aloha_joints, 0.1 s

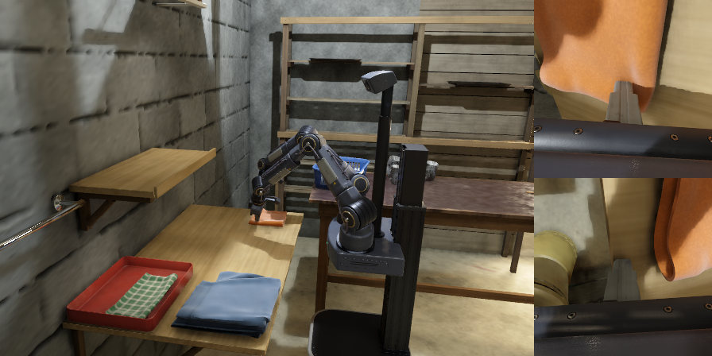R joints -22 52 -55 85 41 63 -39, 527 -252 20, 0 26 -96, 1 96 26, 0. L joints -44 56 -36 90 53 43 -23, 521 -60 30, 12 -46 -88, 10 89 -45, 0. Torso joints 417. Base. Camera 172 1816 770, 15 -95 -27, -99 -17 2
[-0.769, 0.974, -0.630, 1.566, 0.933, 0.748, -0.393, 0.00, -0.387, 0.910, -0.959, 1.486, 0.716, 1.100, -0.677, 0.00, 0.417, 0.000, 0.000, 0.000]

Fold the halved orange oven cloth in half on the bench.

[-0.773, 0.972, -0.634, 1.564, 0.928, 0.753, -0.387, 0.00, -0.386, 0.903, -0.960, 1.485, 0.713, 1.110, -0.677, 0.00, 0.417, 0.000, 0.000, 0.000]
